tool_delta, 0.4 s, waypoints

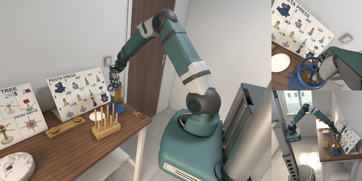R -122 440 937, 5 99 -10, -57 12 81, 26, tips 15 18 124, 15 76 125, 7 44 75. Base. Camera 1528, 4 45 89, 100 -8 0

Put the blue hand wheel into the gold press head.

R500500500500500500489t500507500i500491500m500500500 B500500500
